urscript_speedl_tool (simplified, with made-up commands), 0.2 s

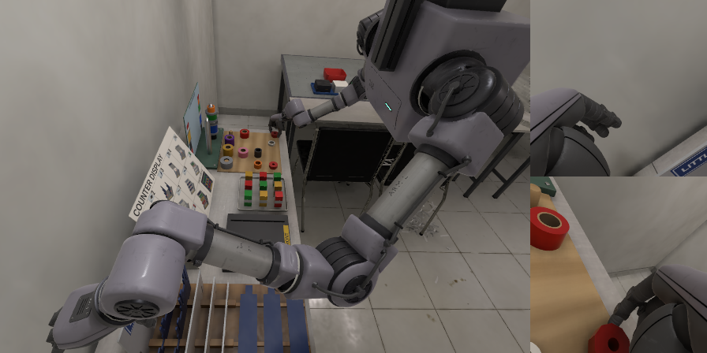R 109 785 1204, 0 100 1, -59 -1 81, 22, tips 14 20 125, 23 71 126, 5 44 74, -11 40 66, -27 38 59. L -218 486 158, 0 100 2, 100 0 2, 96, tips 15 12 123, 26 -105 124, 5 -106 125, -16 -106 122, -40 -102 103. Base. Camera 1633, 5 68 74, 100 -7 0

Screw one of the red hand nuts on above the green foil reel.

right: speedl(in_tool([0.000, 0.000, 0.000, 0.00, 0.00, 0.00]), a=5)
right: rq_move(235)
right: set_thumb([0.002, 0.051, -0.008])
right: set_index([-0.005, -0.042, -0.009])
right: set_middle([0.000, 0.000, -0.016])
right: set_ring([0.000, 0.000, -0.012])
right: set_little([0.002, -0.001, -0.007])
left: speedl(in_tool([0.000, 0.000, 0.000, 0.00, 0.00, 0.00]), a=5)
left: rq_move(0)
left: set_thumb([0.000, 0.000, 0.000])
left: set_index([0.000, 0.000, 0.000])
left: set_middle([0.000, 0.000, 0.000])
left: set_ring([0.000, 0.000, 0.000])
left: set_little([0.000, 0.000, 0.000])
set_base([0.000, 0.000, 0.00])
